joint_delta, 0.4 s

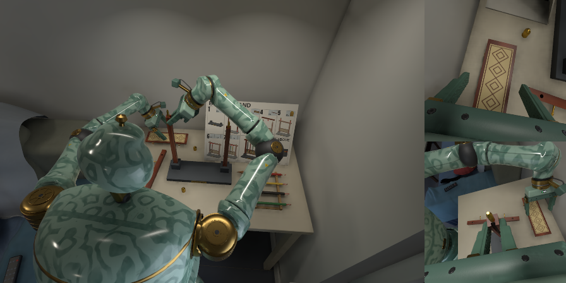R joints 115 30 -67 93 -89 93 -53, 525 -7 314, -8 68 -73, 100 9 -2, 17. L joints 96 22 -74 56 125 -90 -29, 696 103 66, 5 -50 -87, -100 -9 0, 94. Torso joints 156. Base. Camera -71 -253 893, 66 10 -74, 16 -99 2

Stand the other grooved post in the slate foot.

R475510495525489475508483 L500500500499500500500500
